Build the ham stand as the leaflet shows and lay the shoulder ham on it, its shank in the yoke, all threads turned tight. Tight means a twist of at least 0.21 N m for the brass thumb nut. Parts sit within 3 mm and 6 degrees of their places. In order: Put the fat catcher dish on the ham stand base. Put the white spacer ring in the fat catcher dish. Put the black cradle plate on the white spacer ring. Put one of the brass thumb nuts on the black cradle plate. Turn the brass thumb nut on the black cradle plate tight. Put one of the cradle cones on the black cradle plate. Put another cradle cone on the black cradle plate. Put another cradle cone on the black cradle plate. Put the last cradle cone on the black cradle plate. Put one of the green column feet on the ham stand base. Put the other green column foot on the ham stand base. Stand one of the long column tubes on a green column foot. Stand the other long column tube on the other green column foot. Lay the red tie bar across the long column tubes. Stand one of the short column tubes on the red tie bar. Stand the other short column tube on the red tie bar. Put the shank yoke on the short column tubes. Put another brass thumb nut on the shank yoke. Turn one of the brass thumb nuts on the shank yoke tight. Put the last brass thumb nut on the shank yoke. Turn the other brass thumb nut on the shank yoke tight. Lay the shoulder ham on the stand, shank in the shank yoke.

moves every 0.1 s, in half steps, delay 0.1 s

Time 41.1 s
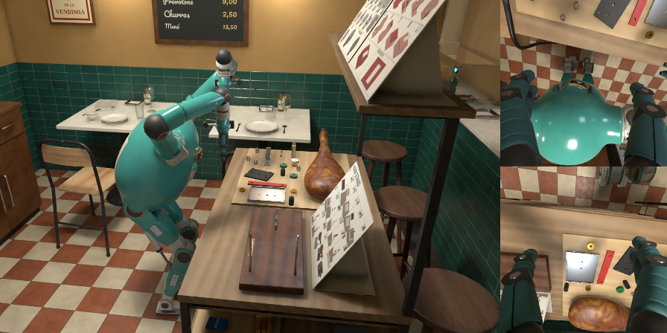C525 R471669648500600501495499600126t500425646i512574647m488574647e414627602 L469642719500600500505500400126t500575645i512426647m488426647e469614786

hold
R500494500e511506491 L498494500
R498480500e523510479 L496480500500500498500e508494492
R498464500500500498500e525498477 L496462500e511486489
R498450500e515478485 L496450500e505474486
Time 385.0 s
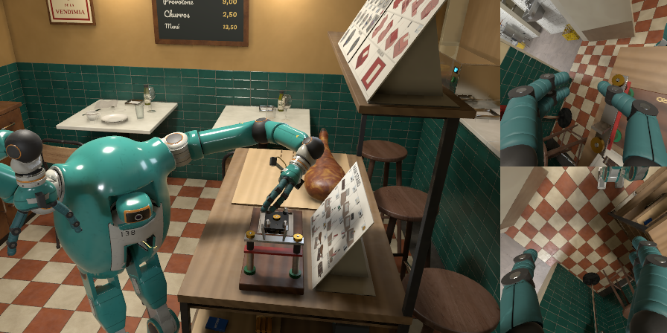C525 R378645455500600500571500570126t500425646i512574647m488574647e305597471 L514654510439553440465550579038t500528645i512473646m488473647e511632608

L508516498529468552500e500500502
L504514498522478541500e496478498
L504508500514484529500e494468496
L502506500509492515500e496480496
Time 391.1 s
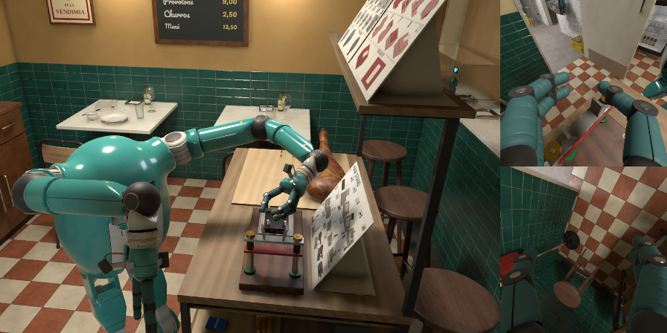C525 R451651396502588453467545583126t500425646i512574647m488574647e382612451 L515657509435541435434513574038t500528645i512473646m488473647e510628607

R492478492486514505500e513484515
R492484494490510503500
R498492498494506502500
R500496500
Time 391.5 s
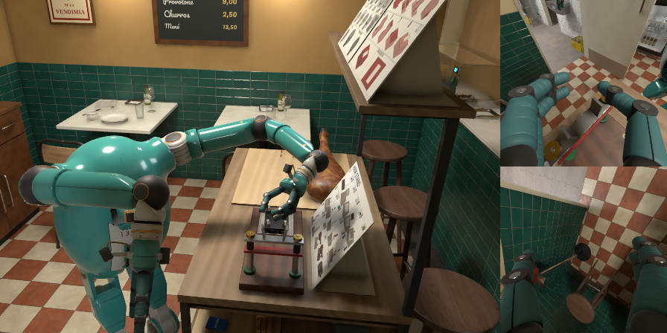C525 R449647394494584446474551582126t500425646i512574647m488574647e384609453 L515658509435541436434513574038t500528645i512473646m488473647e511628607

hold
hold
Lt500516500i500481500m500484500
Li500477501
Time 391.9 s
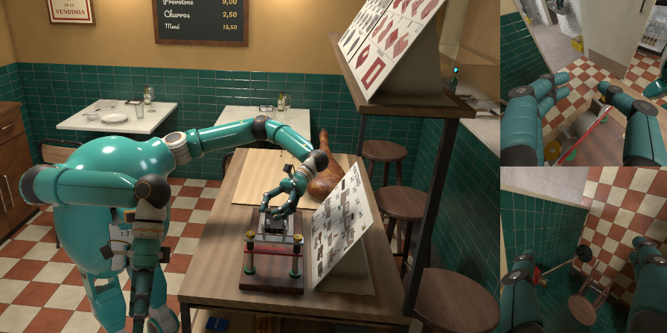C525 R449647394494583445474552581126t500425646i512574647m488574647e384609454 L515657509435541435434513574044t500531645i512470647m488470647e510628607

Li500477500m500487500
Lt500505500i500477498
Li500478496
Li500482497
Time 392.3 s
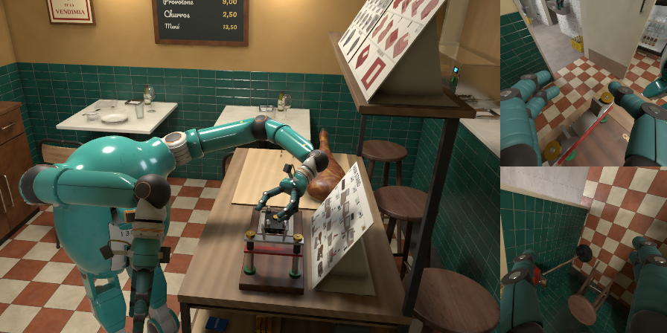C525 R449647394494583445474552581126t500425646i512574647m488574647e384609454 L515657509435541435434513574078t500544645i512440646m488458647e510628607

Li500487497
Li500490498
Li500491498
Li500493499
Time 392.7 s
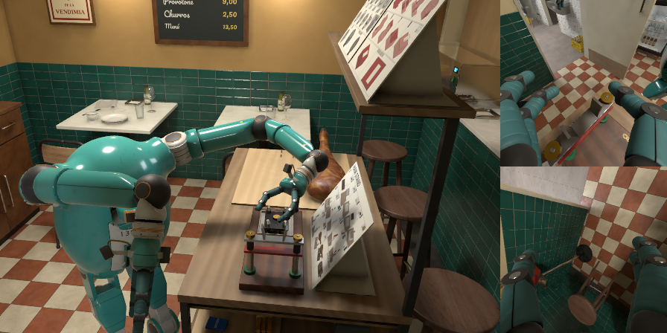C525 R449647394494583445474552581126t500425646i512574647m488574647e384609454 L515657509435541435434513574086t500544646i512424643m488458647e510628607

Li500493498
Li500493498
Li500493497
Li500493497 B500501501
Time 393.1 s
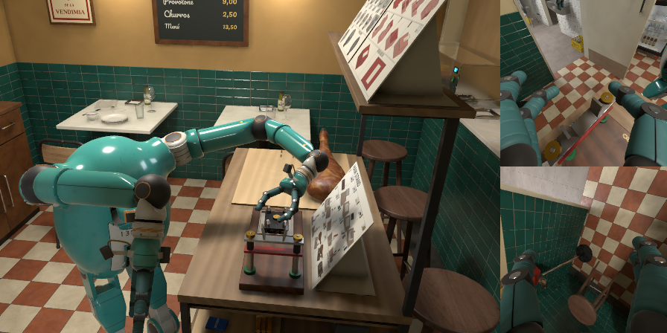C525 R449647394494583445474552581126t500425646i512574647m488574647e384609454 L515657509435541435434513574090t500544646i512416641m488458647e510628607

Li500493497 B499502503
R500500500 Li500494497 B497504504
B496505506
B496506507
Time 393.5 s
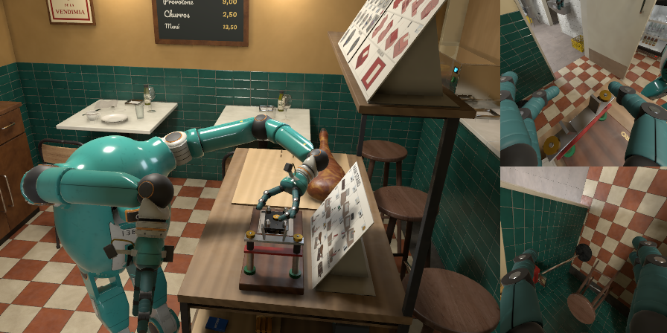C525 R451647396494583445473552581126t500425646i512574647m488574647e385609455 L516658513436541435433513573094t500544646i512408637m488458647e510628610

B496507509
Lt500499500 B495508509
B495509510
B495509510
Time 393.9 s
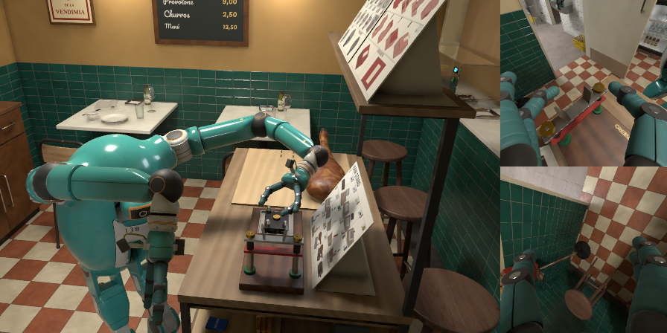C525 R457647402496583445471552580126t500425646i512574647m488574647e390609459 L519658520438541433431513572094t500543645i512408637m488458647e510628618

Lt500499500 B494508510
B494508509
B495507508
B496506507
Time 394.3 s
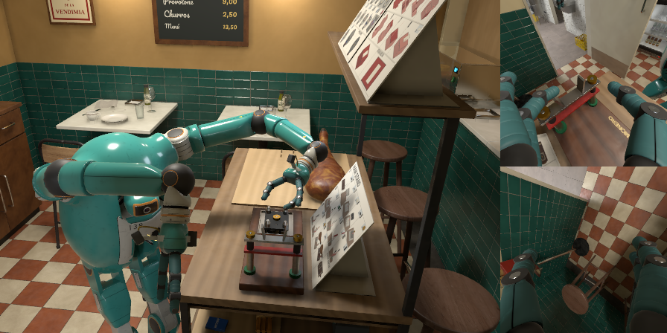C525 R462647408497583445469552579126t500425646i512574647m488574647e393609463 L520657528440541431429513570093t500543645i512408637m488458647e509628625

B497505506
B498504505
hold
B500501501
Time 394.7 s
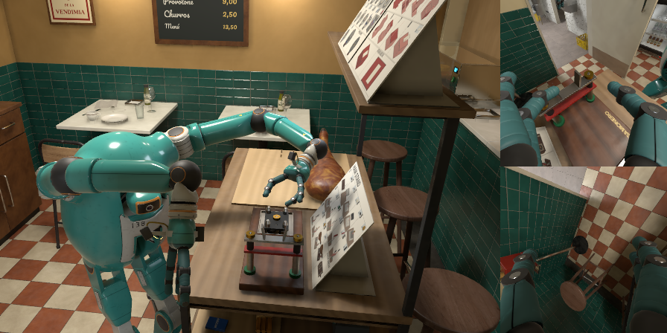C525 R465647411498583445467552579126t500425646i512574647m488574647e395609465 L522657532441541430428513569093t500543645i512408637m488458647e509628629

hold
hold
B499501501
hold
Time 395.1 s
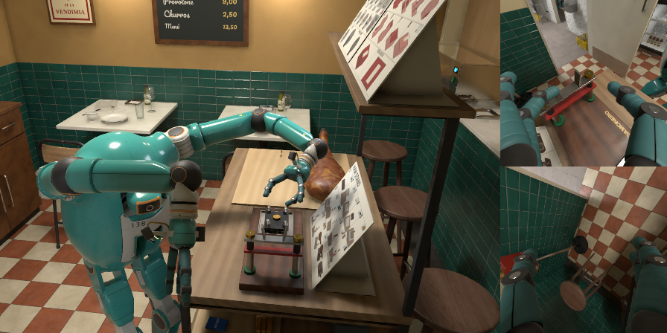C525 R465647411498583445467552579126t500425646i512574647m488574647e395609466 L522657532441541430428513568093t500543645i512408637m488458647e509628629

B499502502
B499502502
B498502503
B498502503
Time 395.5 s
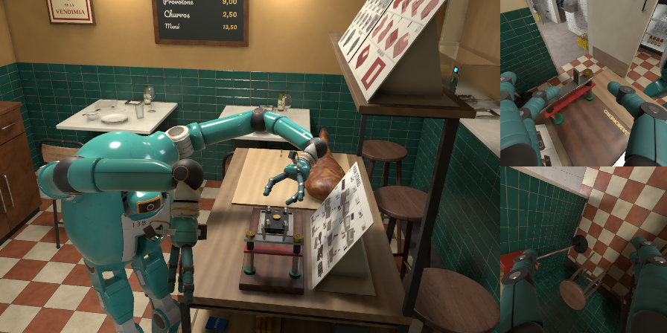C525 R466647413499583445467552579126t500425646i512574647m488574647e396609467 L522658534441541430428513568093t500543645i512408637m488458647e509628631

B499503503
B499503503
B498503503
B498503504
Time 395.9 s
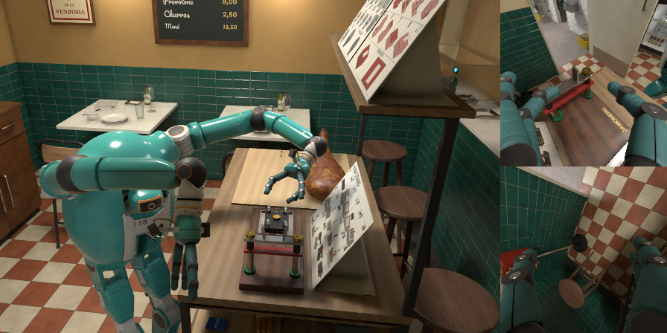C525 R468647415499583445466552578126t500425646i512574647m488574647e398609468 L523658537442541429427513567093t500543645i512408637m488458647e509628634

B498503504
B497504504
B497504505
B497504505
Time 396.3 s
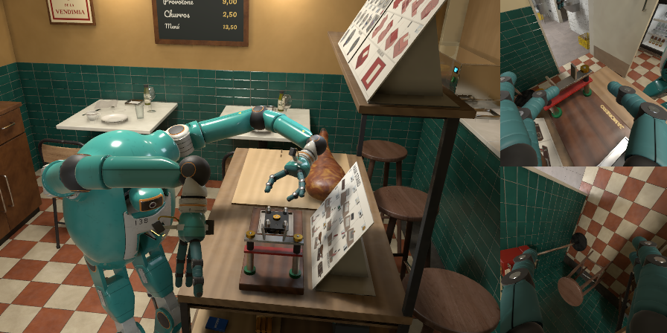C525 R470647418500583445465552578126t500425646i512574647m488574647e399609470 L523657540443541429426513566093t500543645i512408637m488458647e508628637

B498504505
B498504505
B497505505
B497505505
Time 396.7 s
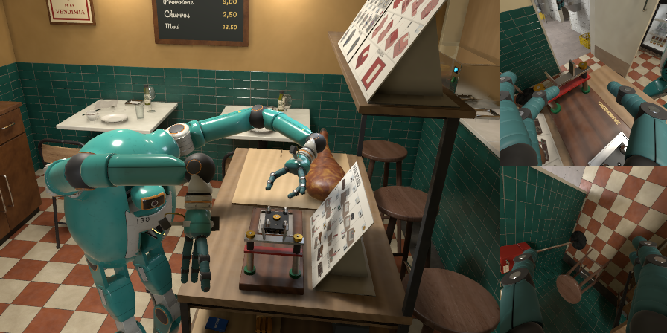C525 R473647421501583445464552578126t500425646i512574647m488574647e401609473 L524658544444541428425513565093t500543645i512408637m488458647e507628641

B497505505
B497504506
B497504506
B497505505
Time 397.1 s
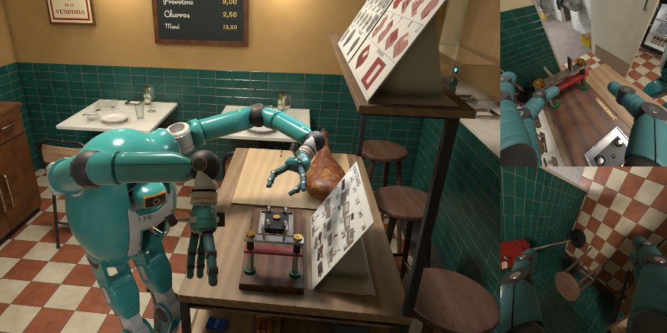C525 R476647425502583445463552577126t500425646i512574647m488574647e403609475 L525657549445541427424513564093t500543645i512408637m488458647e507628645

B497505505
B497505505
B497504505
B497504505
